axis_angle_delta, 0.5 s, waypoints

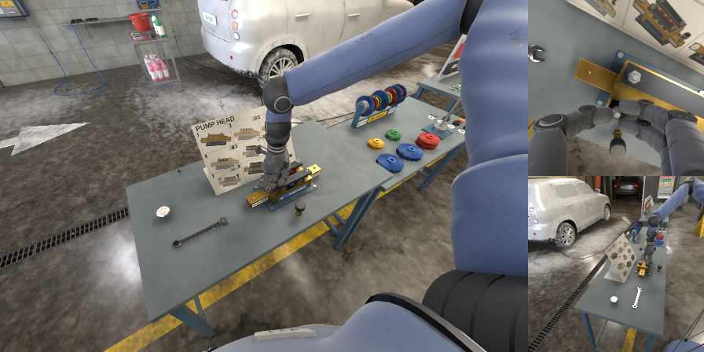R 621 -197 102, 0 0 -100, 60 -80 0, 6, tips 0 -15 158, 15 13 160, -15 14 160. Base. Head -15 46. Camera 134 -26 695, 67 -18 -72, -26 -97 0

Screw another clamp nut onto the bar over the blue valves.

position: 0.0 0.0 0.0; rotation: 0.01 0.02 -1.00 4.6; gripper: 0.1; thumb: 0.0 0.2 -0.1; index: 0.0 -0.3 0.0; middle: 0.0 -0.4 -0.1
base: 0.0 0.0 0.0
